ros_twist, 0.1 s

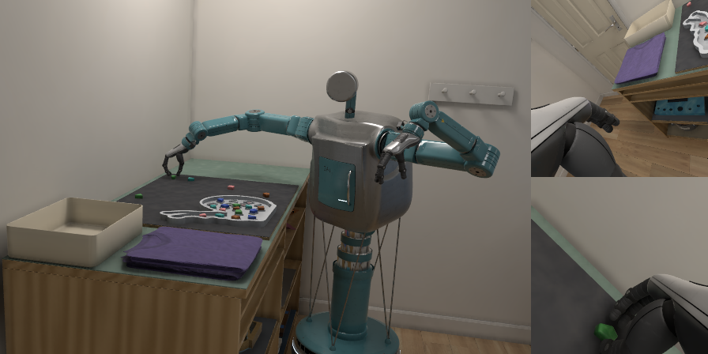R 500 -662 889, -1 0 -100, 68 -73 0, 25, tips 15 27 124, 24 67 125, 6 67 125. L 369 441 1079, 0 0 -100, -100 0 0, 96, tips 15 12 123, 21 -106 124, 4 -106 125. Base. Camera 1696 1480 1406, -61 -76 -21, -79 62 5

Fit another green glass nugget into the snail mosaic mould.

right_twist: {linear: {x: -0.006, y: -0.002, z: -0.029}, angular: {x: 0.00, y: 0.00, z: 0.00}}
right_gripper: {position: 0.018}
right_thumb: {thumb_x: 0.000, thumb_y: 0.000, thumb_z: 0.000}
right_index: {index_x: 0.000, index_y: 0.000, index_z: 0.000}
right_middle: {middle_x: 0.000, middle_y: 0.000, middle_z: 0.000}
left_twist: {linear: {x: 0.000, y: 0.000, z: 0.000}, angular: {x: 0.00, y: 0.00, z: 0.00}}
left_gripper: {position: 0.096}
left_thumb: {thumb_x: 0.000, thumb_y: 0.000, thumb_z: 0.000}
left_index: {index_x: 0.000, index_y: 0.000, index_z: 0.000}
left_middle: {middle_x: 0.000, middle_y: 0.000, middle_z: 0.000}
cmd_vel: {linear: {x: 0.000, y: 0.000}, angular: {z: 0.00}}
